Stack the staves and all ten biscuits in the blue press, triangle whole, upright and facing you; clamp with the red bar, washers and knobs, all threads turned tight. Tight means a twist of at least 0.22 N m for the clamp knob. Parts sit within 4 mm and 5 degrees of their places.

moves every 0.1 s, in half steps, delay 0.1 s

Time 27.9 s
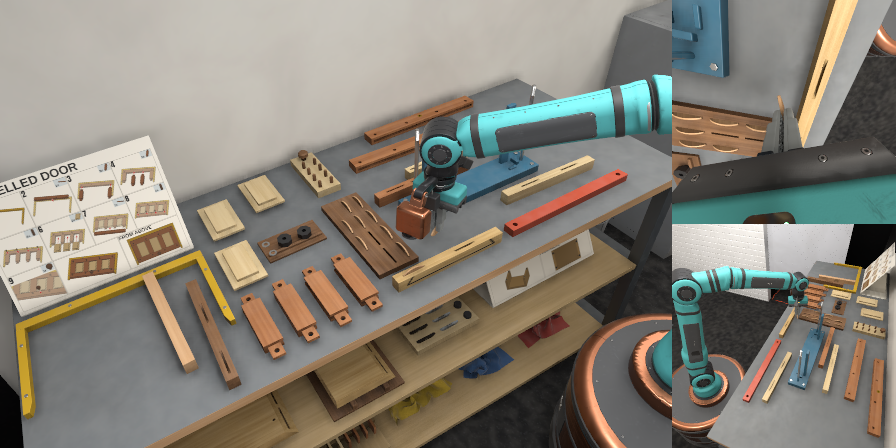C541 R543710478500600500578500437003

R570512478500550500500
R570518478500548500500
R560526481500540500500
R545530486500532500500
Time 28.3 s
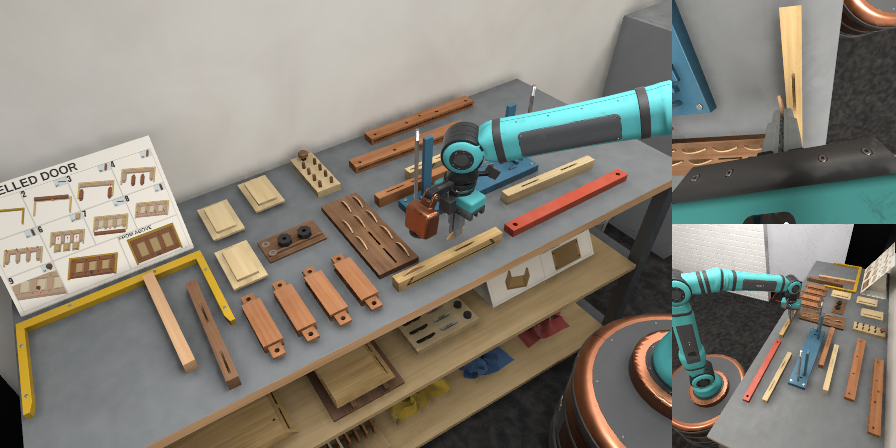C541 R553712475500600500558500419003

R528524490500520500500
hold
hold
hold
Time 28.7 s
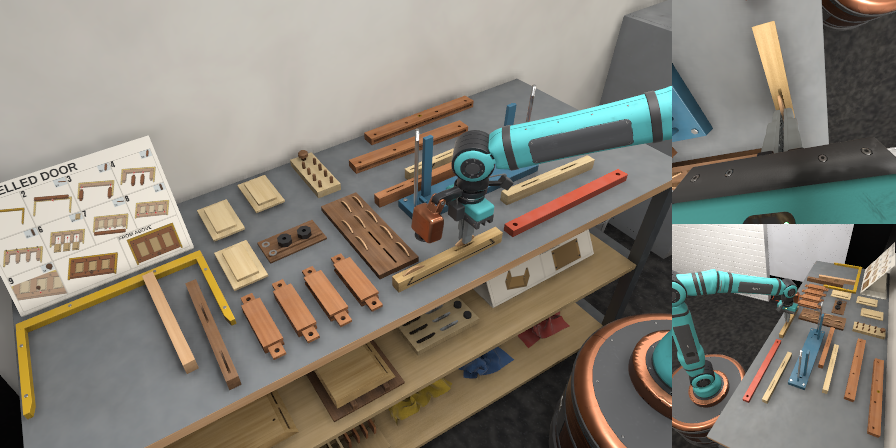C541 R557716474500600500549500413003

hold
R503506500
R503514500
R503522500
R503524497
R503518497
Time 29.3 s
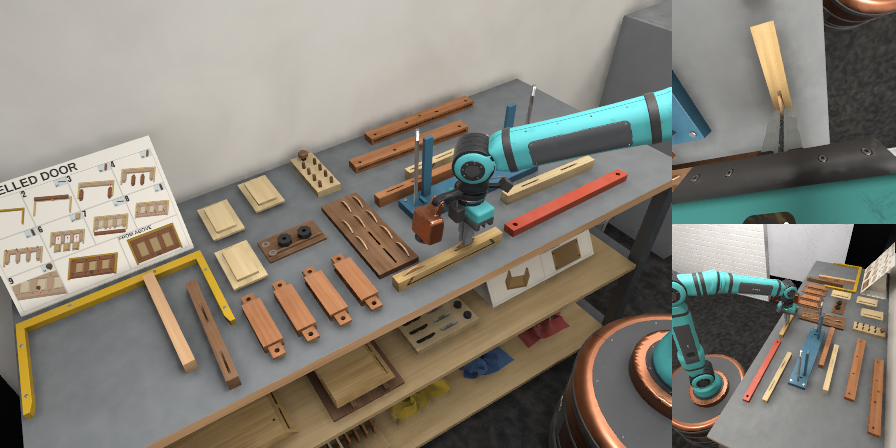C541 R558718474500600500548500412003

hold
hold
hold
hold
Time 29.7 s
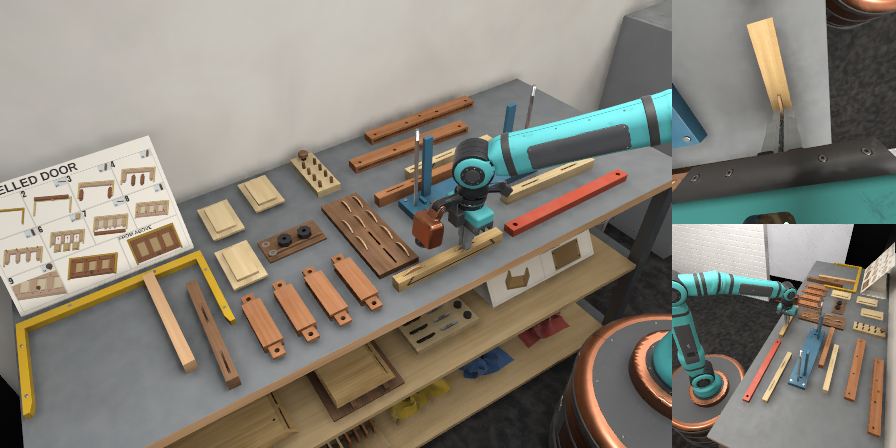C541 R558721474500600500548500412003

R503498500500500500537
hold
hold
hold
hold
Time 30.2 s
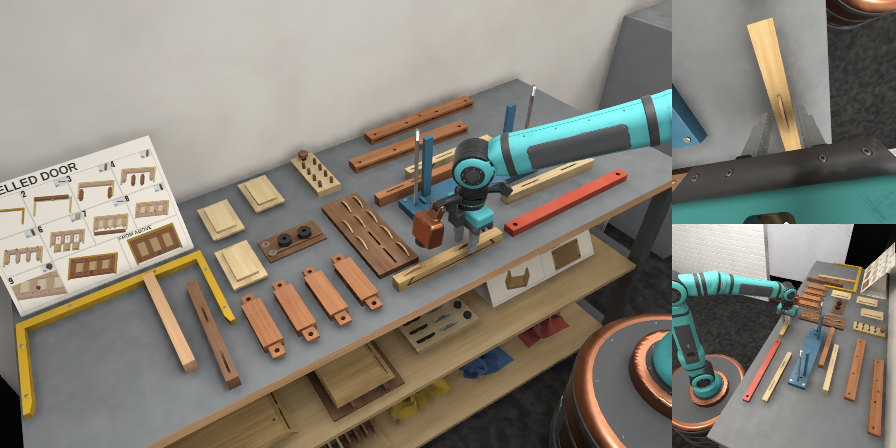C541 R558721474500600500548500412040

hold
R502492499
R502486499
R499482496
R496486495
R493492495
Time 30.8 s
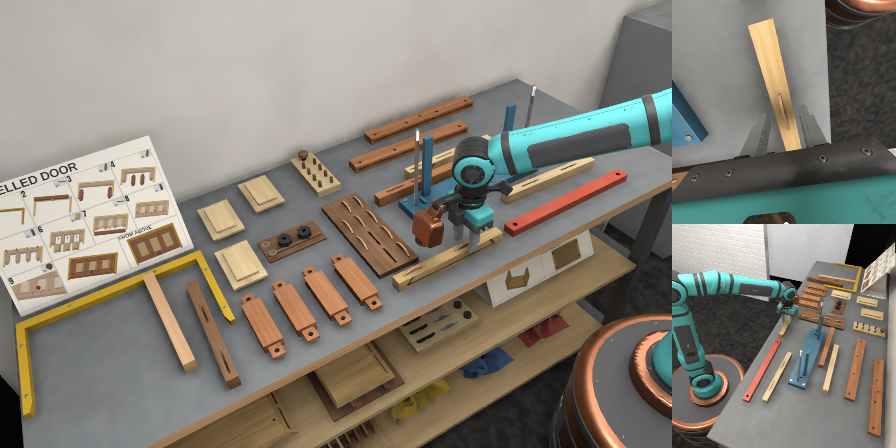C541 R558719474500600500548500412040

hold
hold
hold
hold
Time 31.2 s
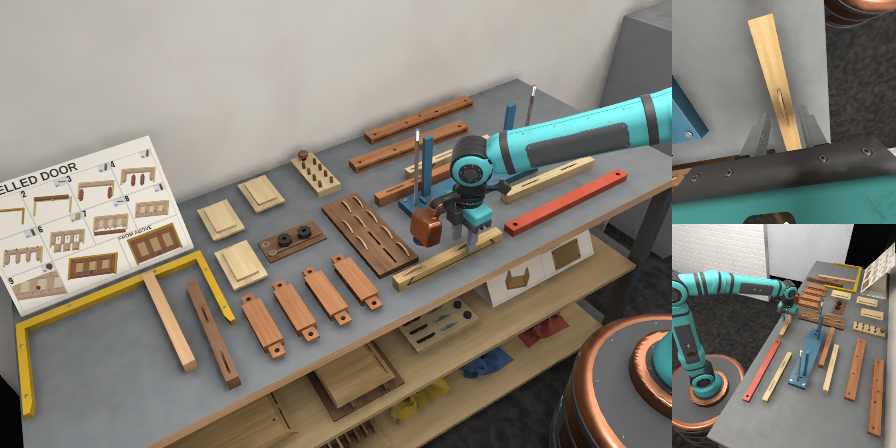C541 R557719474500600500548500412040

R503514497
R503530497
R503542497
R502542499
R502532499
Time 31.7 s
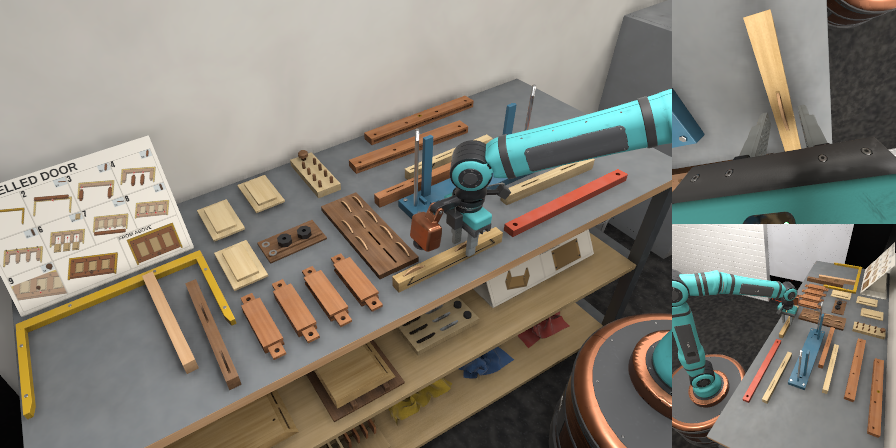C541 R557723473500600500548500412040

R502520499
R502510499
hold
hold
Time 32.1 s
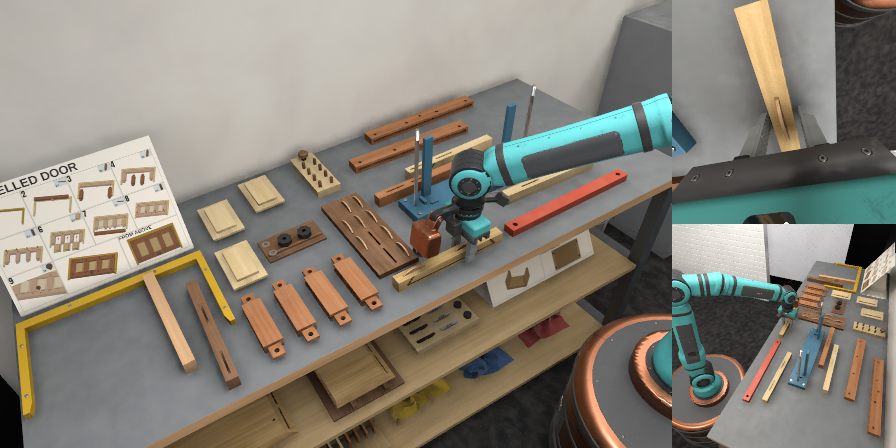C541 R557727473500600500548500412040

hold
R502498499500500500460
hold
hold
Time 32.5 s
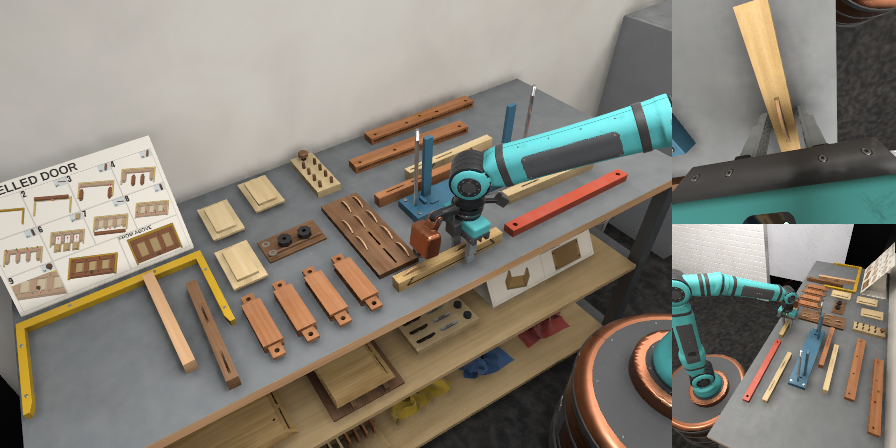C541 R557727473500600500548500412027

hold
R502490499
R502476499
R504452502
R509426508
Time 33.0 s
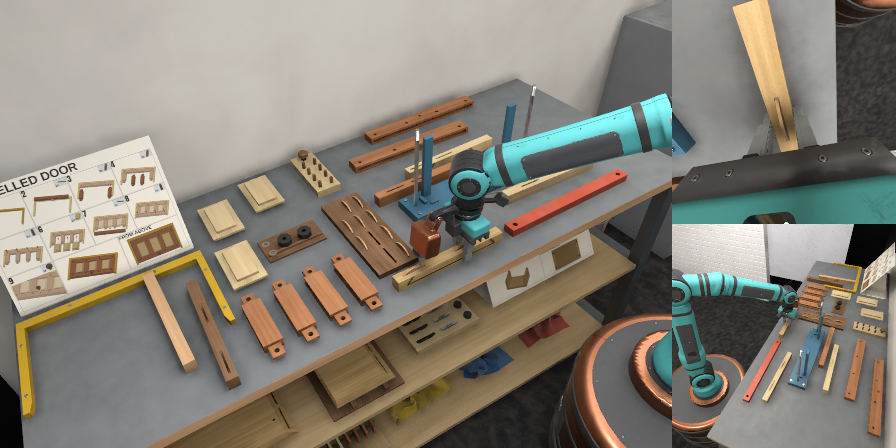C541 R556727473500600500548500412026

R521416529
R540422561
R557442591
R569462612
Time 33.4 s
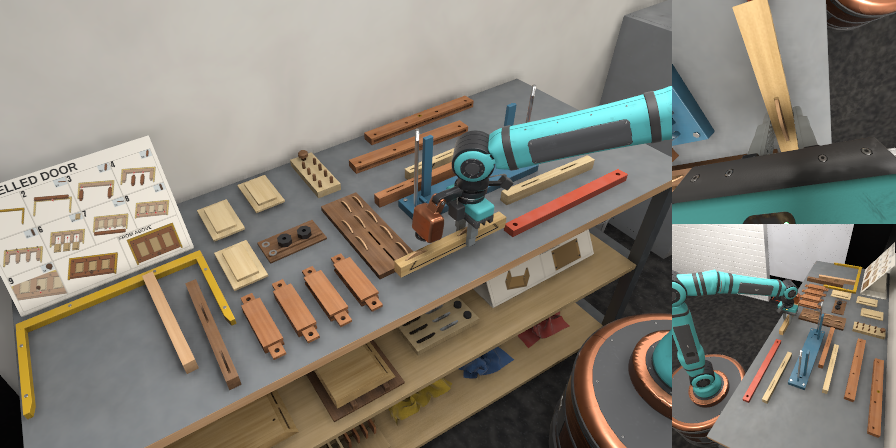C541 R559716477500600500548500412026

R574476621
R576486624
R578492622
R578494622
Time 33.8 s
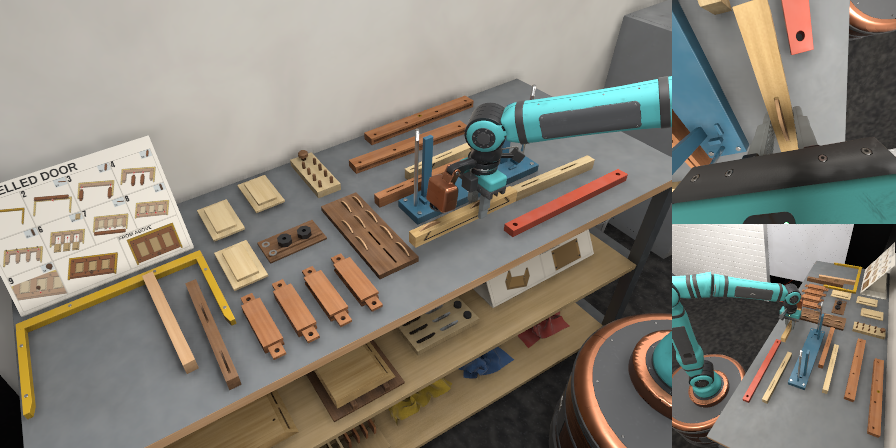C541 R569711495500600499548499412026

R578496622
R581496623
R573502619
R560508616503502500500
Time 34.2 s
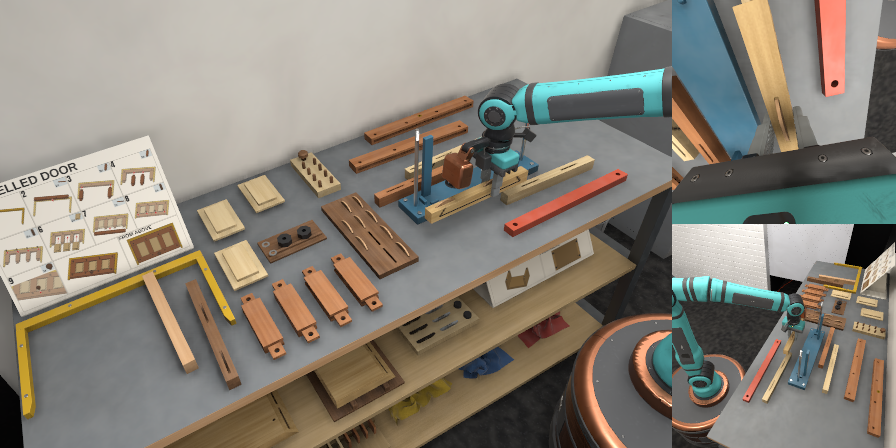C541 R579711511500600499548499412026

R536518606
R505524594
R487524576
R478520558
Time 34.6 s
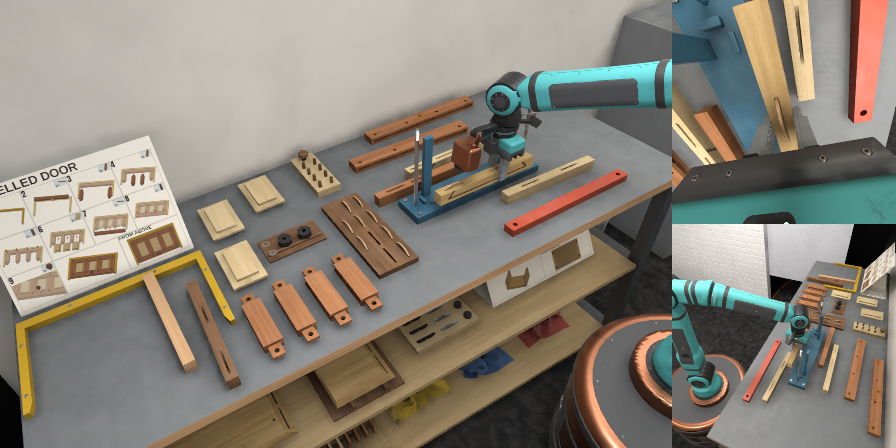C541 R588713531500600500548500412026

R484512537
hold
hold
R501498502
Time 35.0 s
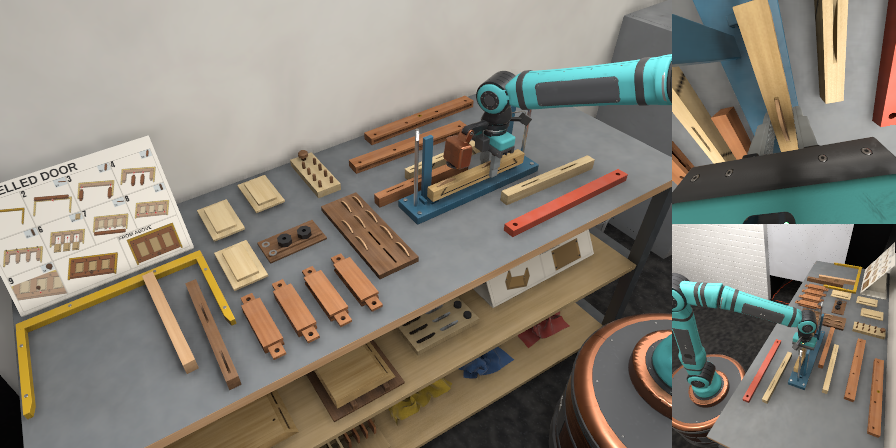C541 R584716538500600500548500412026

hold
hold
R492496512498500504500
R485496523495498507500
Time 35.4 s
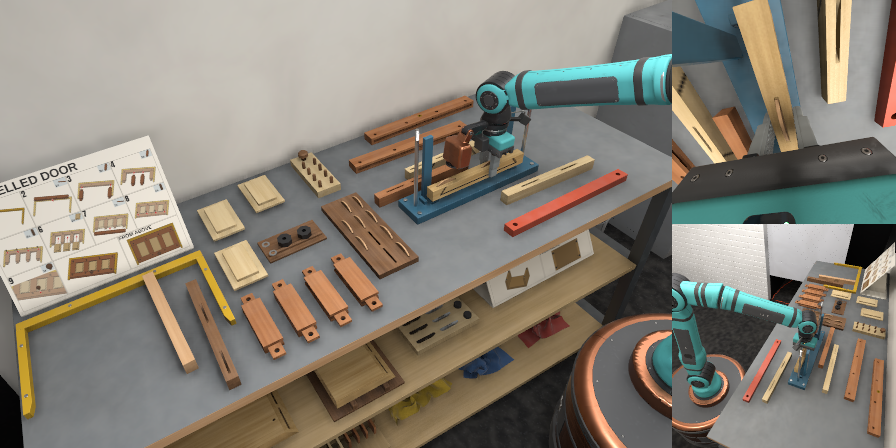C541 R584716539500600500548500412026

R483500527
R488504520497500505500
R493508511
R498510504
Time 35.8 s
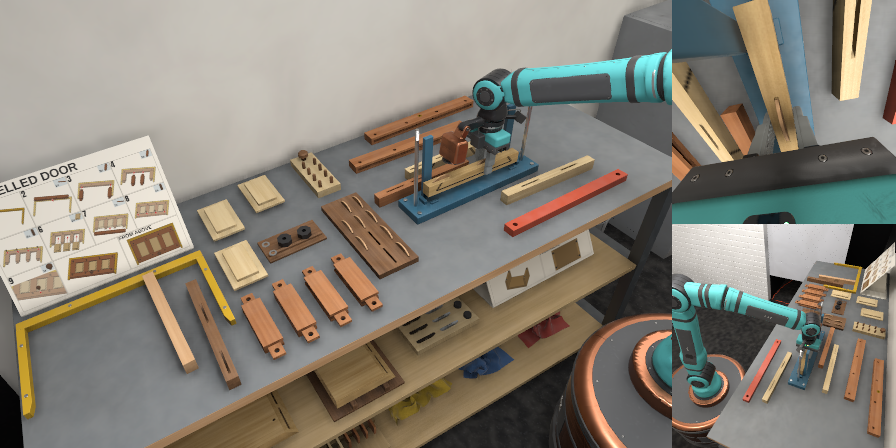C541 R582717542497600498548500412026

R505510503
R508506504
R508506504502500499500
R506506501502500496500
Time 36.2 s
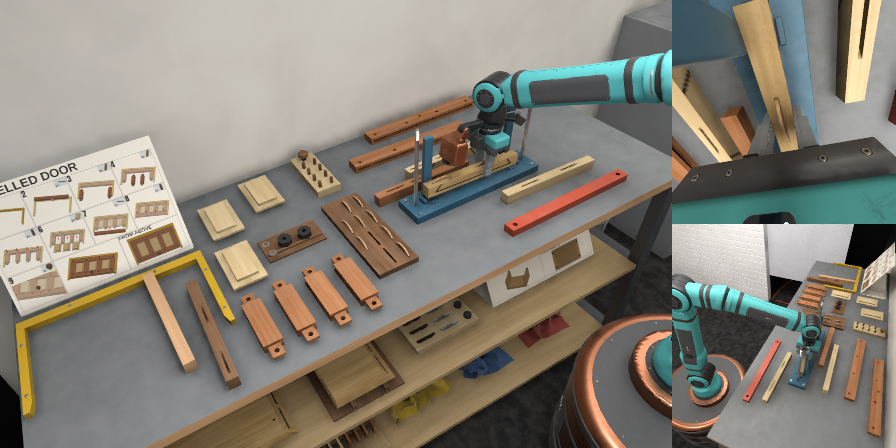C541 R582719543497600498548500412026

R503510500503500495500
R502512499
R502510499
R502504499502500499500
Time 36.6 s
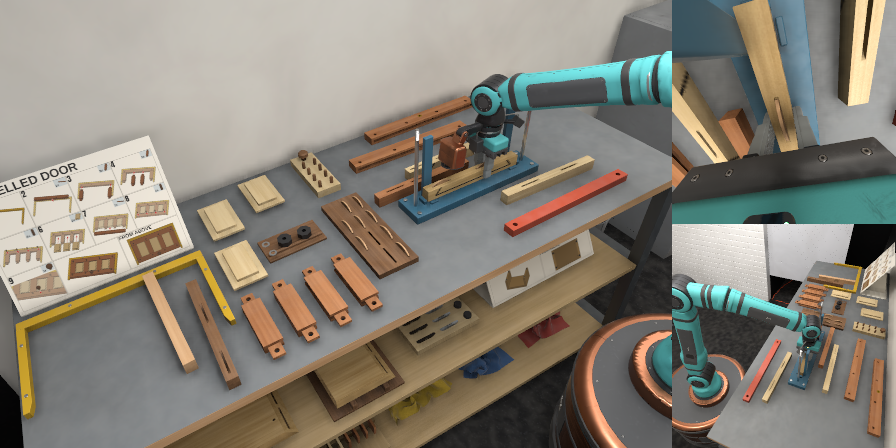C541 R582721543499600500548500412026

hold
hold
hold
R502498499500500500514
hold
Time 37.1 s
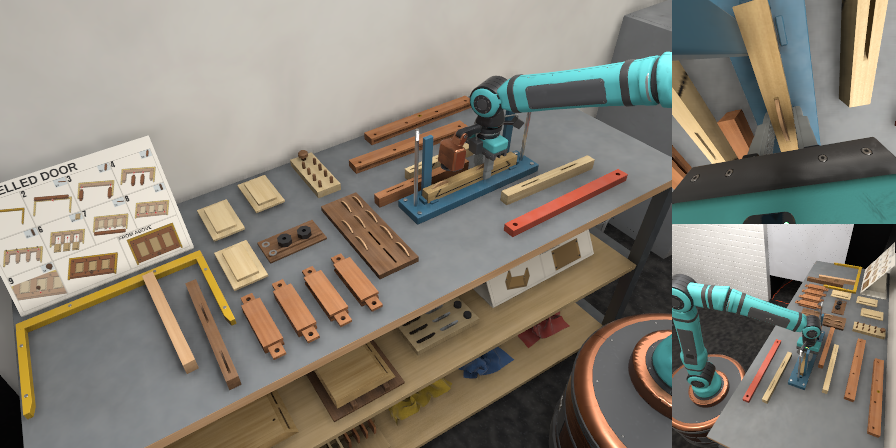C541 R582721543500600500548500412026

hold
hold
R503494497
R503472497
R503444497
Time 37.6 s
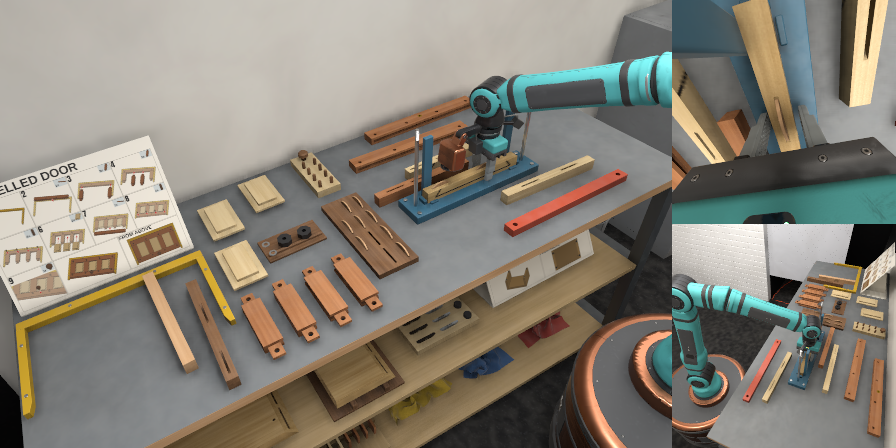C541 R582721543500600500548500412040

R503402497
R508376491
R529398450
R553440404
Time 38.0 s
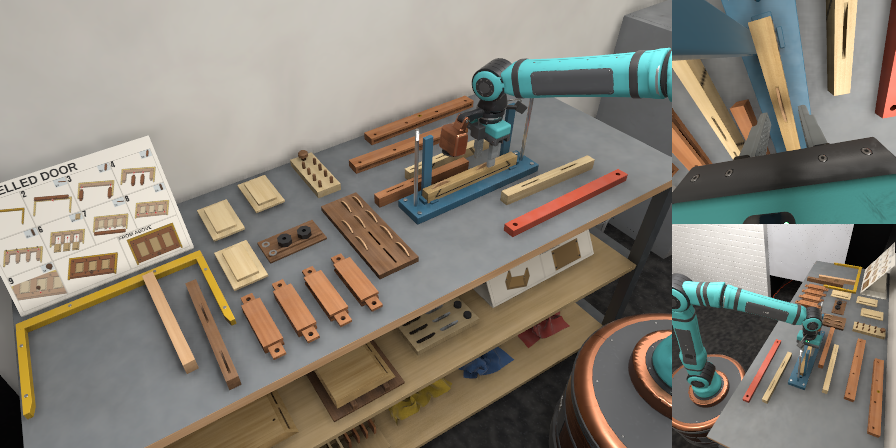C541 R582707543500600500548500412040

R574488366
R582518354
R573536369
R560544393
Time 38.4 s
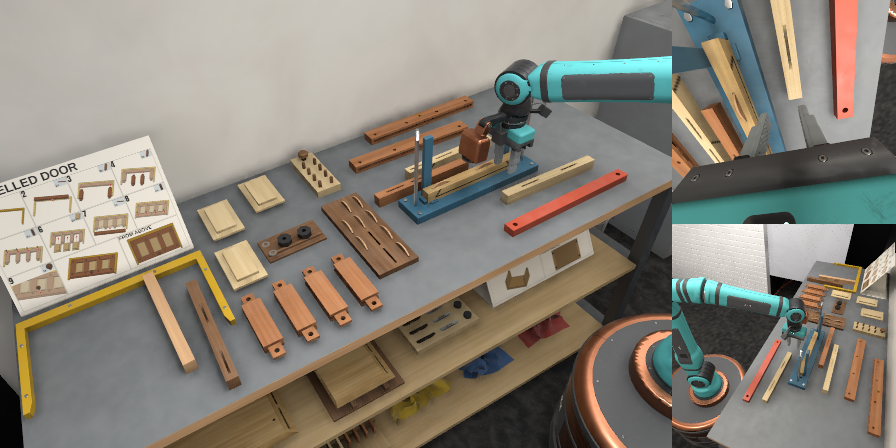C541 R593705524500600501548501412040

R539534431
R522520464
hold
hold
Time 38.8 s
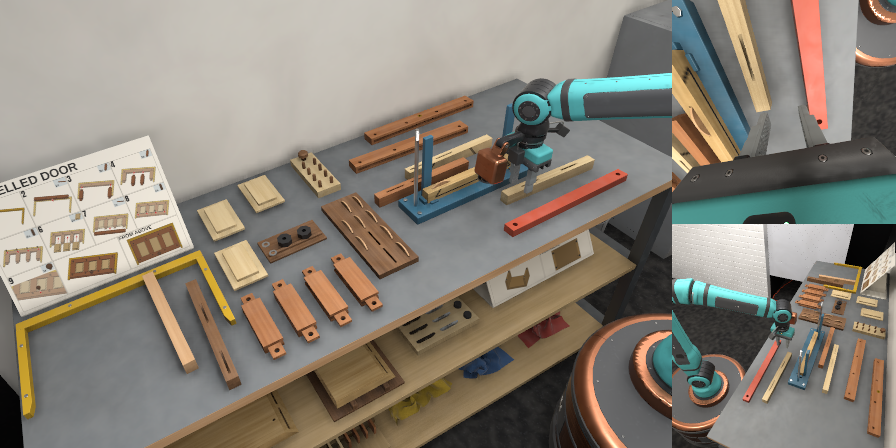C541 R599710513500600500548500412040

hold
hold
B500502500
B499508500
B498519500
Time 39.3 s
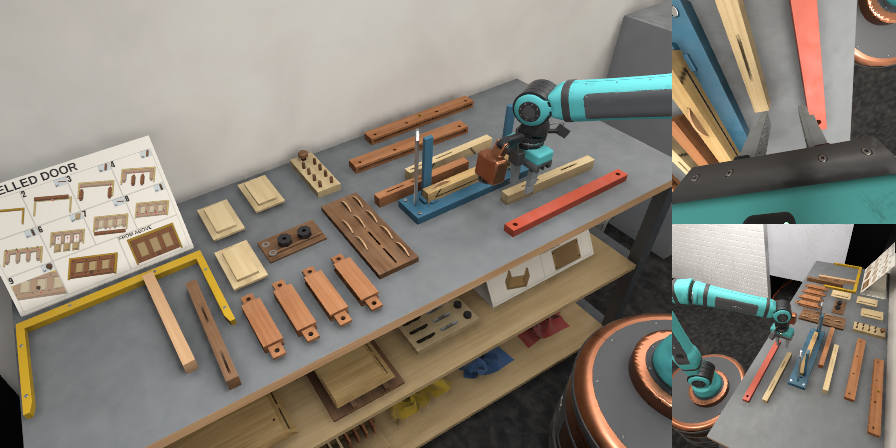C541 R599710512500600500548500412040

B496530500
B495539500
B494547500
R500498497 B493555500
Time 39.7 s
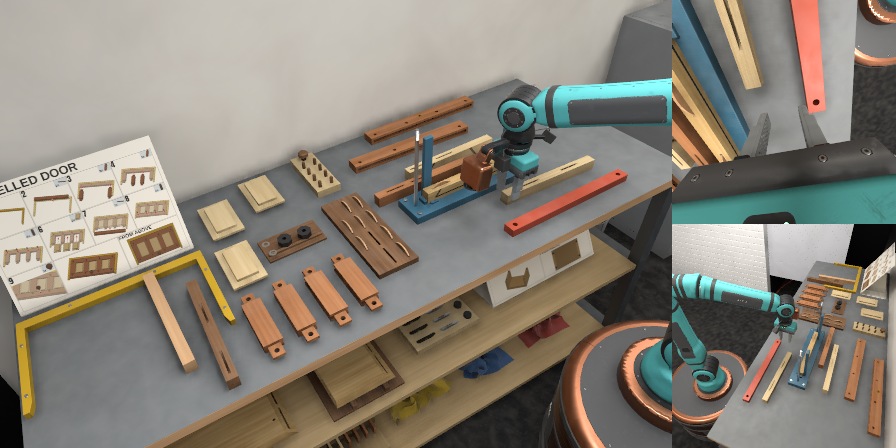C541 R587710506500600500548500412040

B492562501
B491567501
B491570500
B491572500
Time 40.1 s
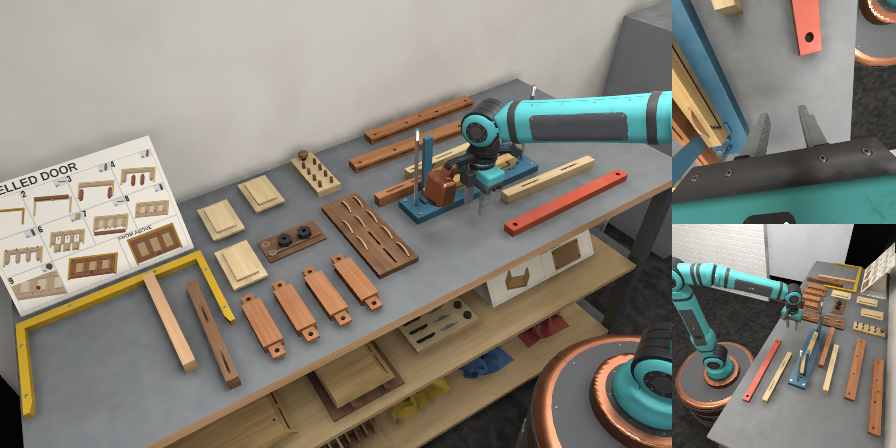C541 R564710494500600500548500412040

B491572501
B491570501
B491567500
B492563500
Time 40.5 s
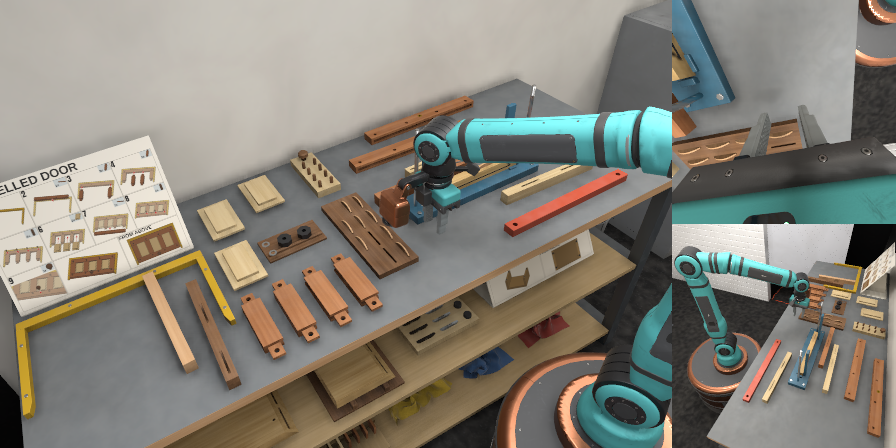C541 R538710480500600500548500412040

B493557500
B494550501
B494541500
B496532500
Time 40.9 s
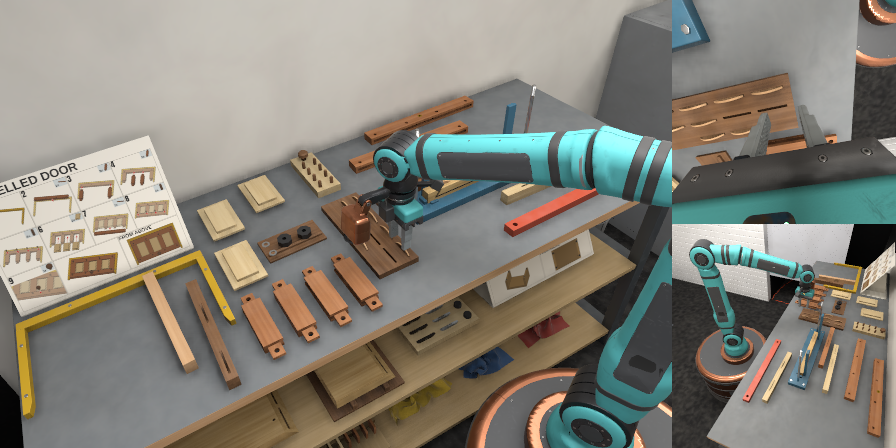C541 R517710469500600500548500412040

B497522500
B499512500
hold
hold
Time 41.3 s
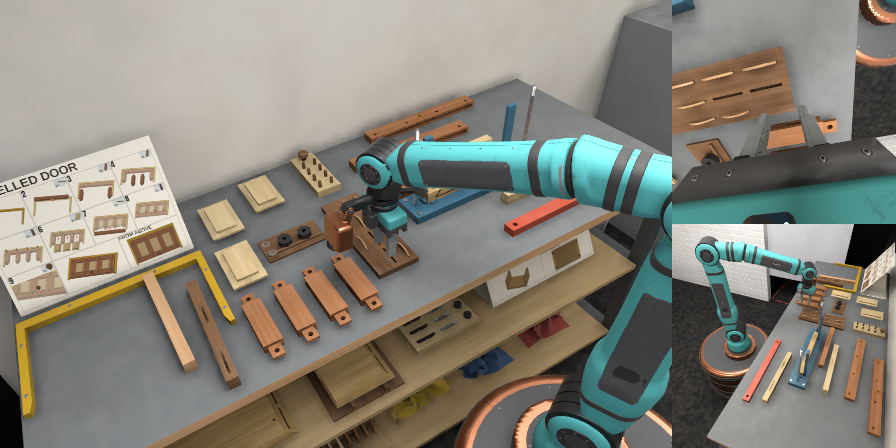C541 R510710465500600500548500412040

hold
hold
R493492511500510500500
R486488527500522500500
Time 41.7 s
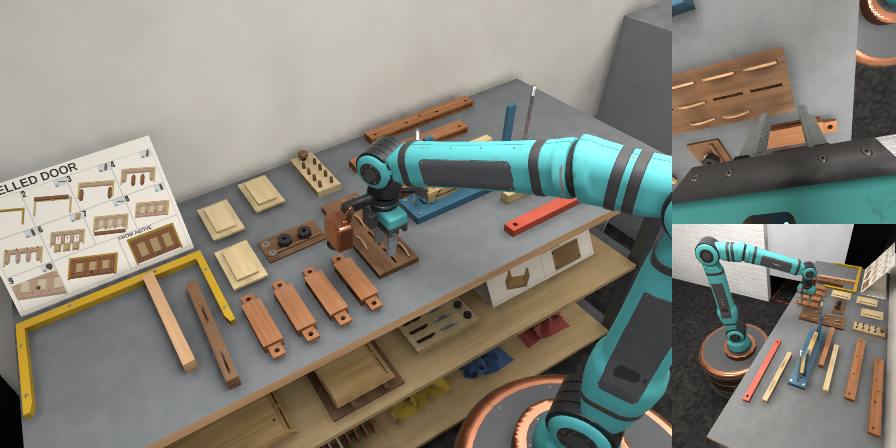C541 R511710465500600500548500412040

R474488547500544500500
R463492562500562500500
R459498570500576500500
R458502571500584500478
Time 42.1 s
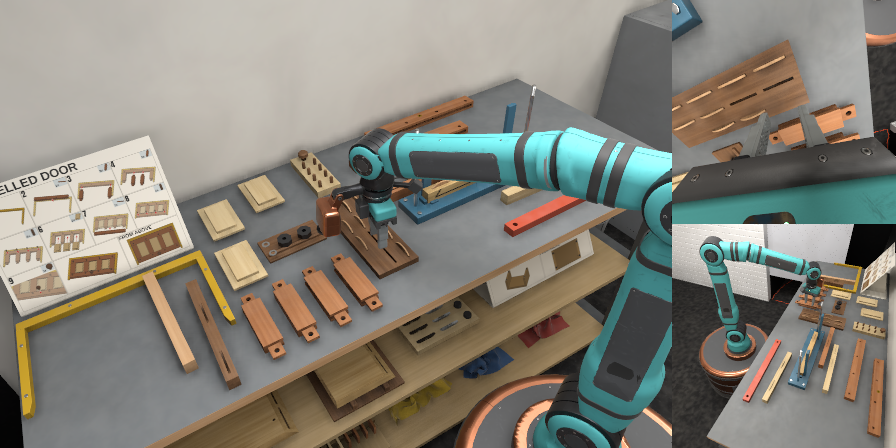C541 R506709472500600500526500404040

R461506569501588502500
R463506565503590500500
R464508563503590500500
R464510563502590499500
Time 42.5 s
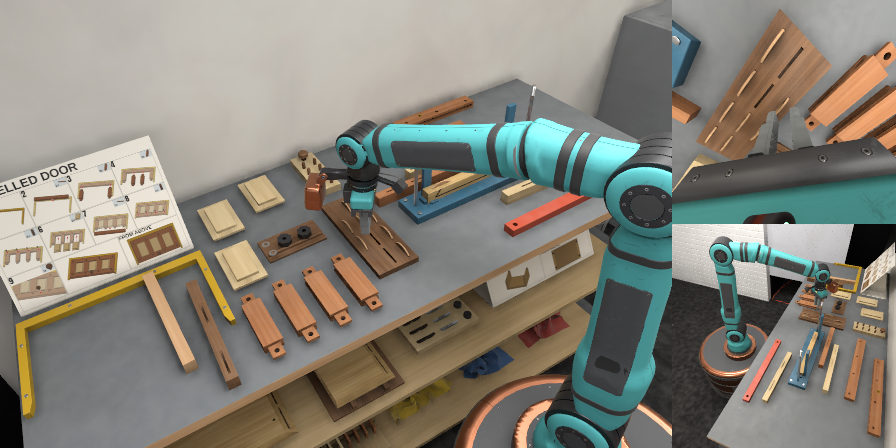C541 R500710483500600500479500402018

R463514565500590500500
R461518566500588500500
R461526566501586502500
R464534563503580500500
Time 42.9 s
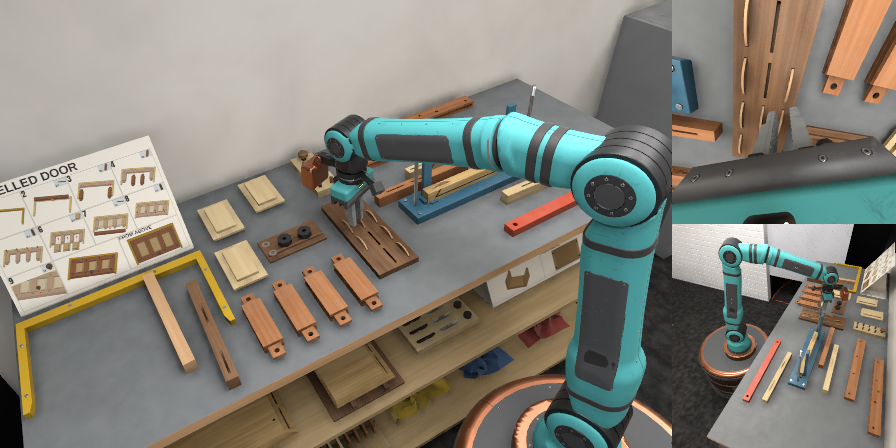C541 R494713493500600499436500423018

R472540551503564500500
R481538534500546500500
R491528518500528500500
hold
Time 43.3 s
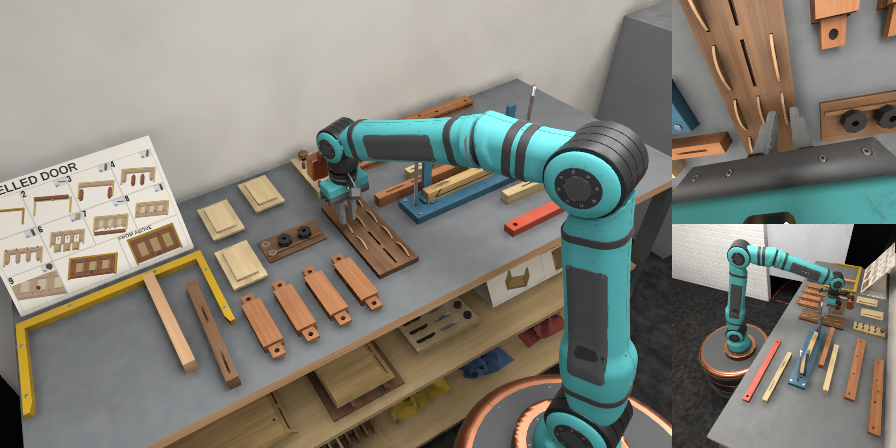C541 R489719501500600500414500449018

hold
hold
hold
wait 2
R502510499
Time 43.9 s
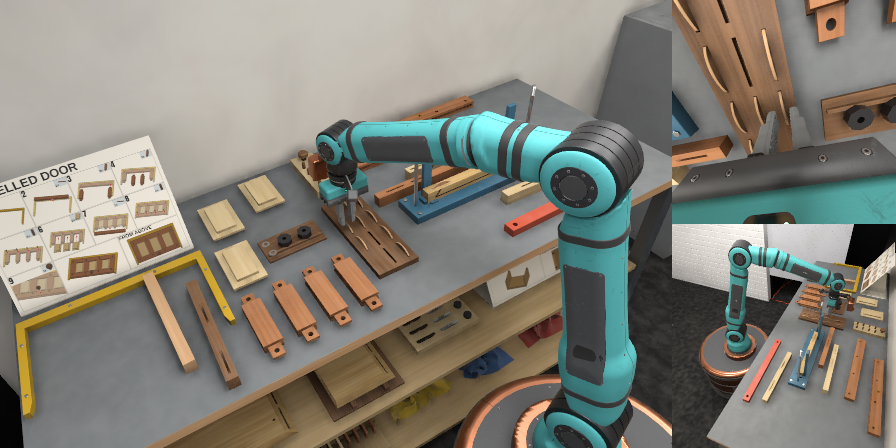C541 R489720502501600500412500453018

R502520499501500502500
R502524499
R502518499
hold
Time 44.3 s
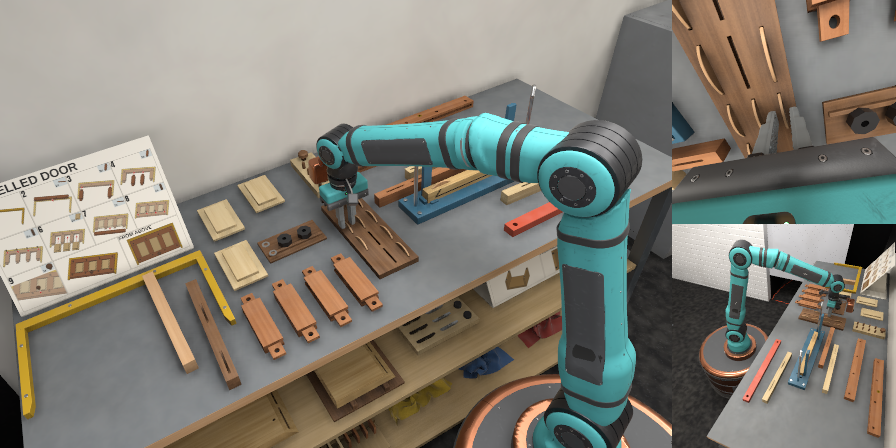C541 R489723502500600500412500453018

hold
hold
R502498499500500500482
hold
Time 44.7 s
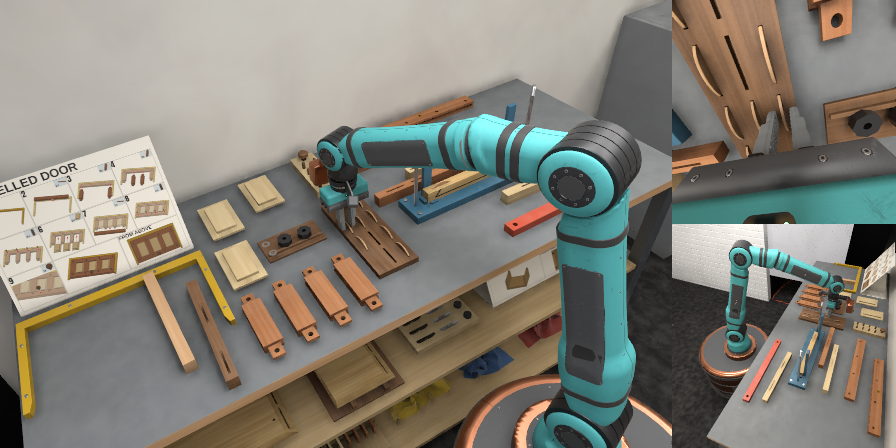C541 R489724502500600500412500453017

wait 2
R502496499
R502482499
R500464497
R487440485
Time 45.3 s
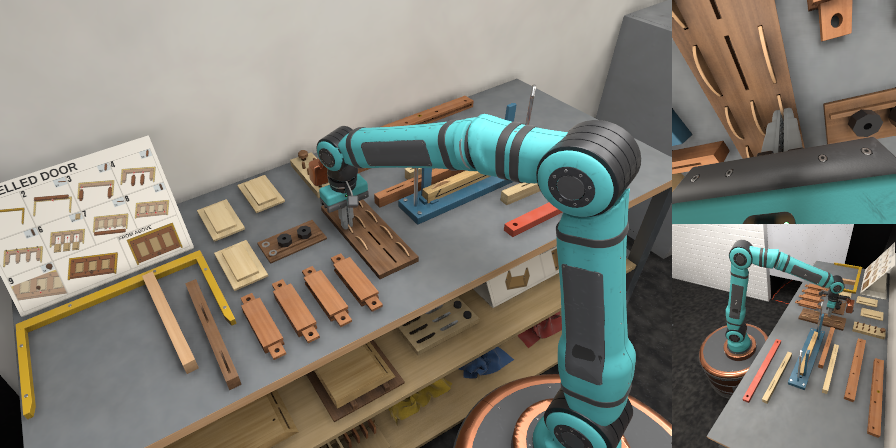C541 R489724502500600500412500453003

R468426467
R437430443
R411444423
R393462409
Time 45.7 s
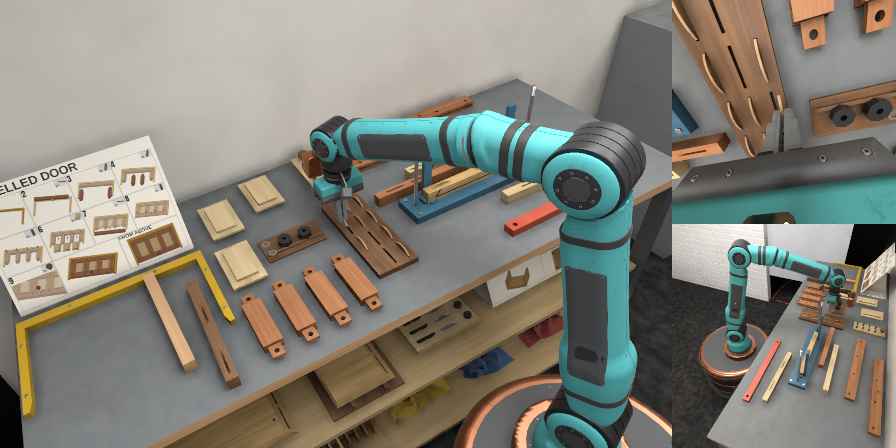C541 R484714498500600500412500453003

R386476400
R383484397
R383490397
R383494397
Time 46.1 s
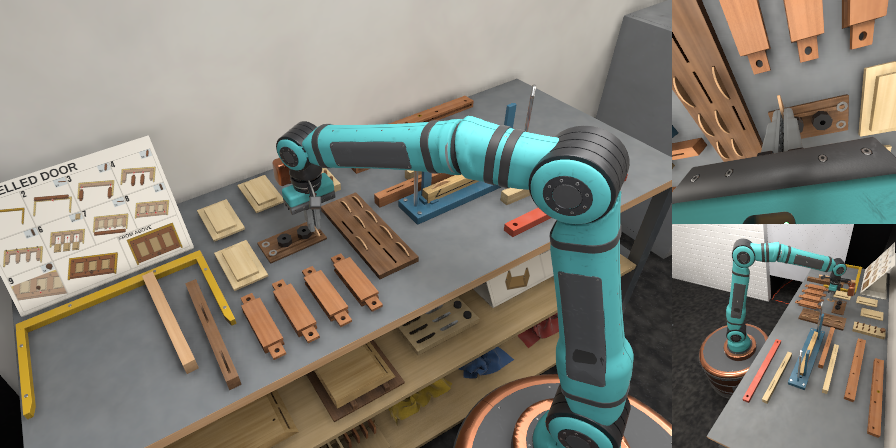C541 R467710484501600501412501453003

R383498397
R382498395
R382498395
R380498396498502501500
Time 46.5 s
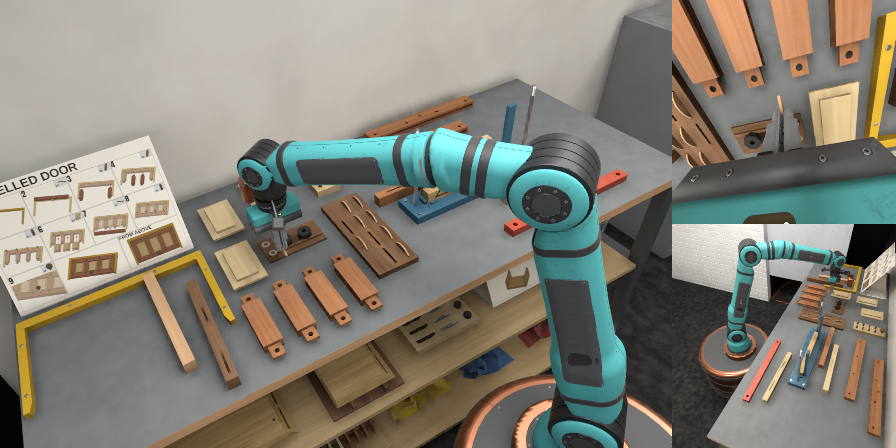C541 R449709468501600501412501453003

R382500398
R382502398
R383508397
R389514400
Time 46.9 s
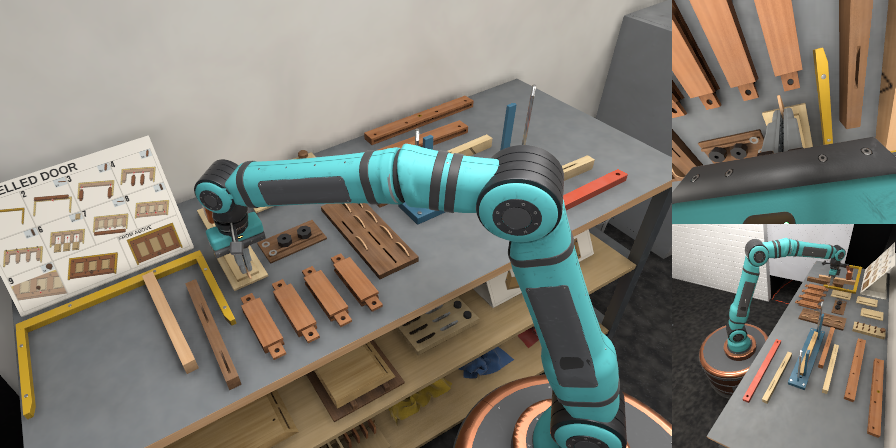C541 R430710452501600500411501454003

R397520406
R419528427
R442530449
R469524471
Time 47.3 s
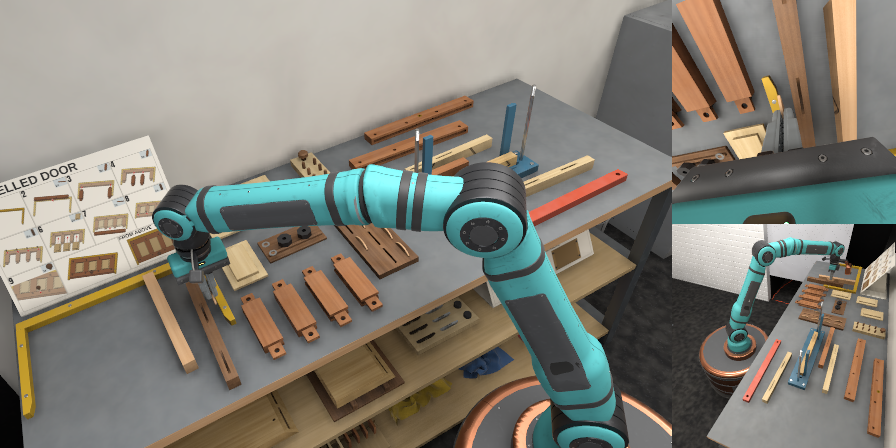C541 R413713437501600500411501454003

hold
hold
hold
hold
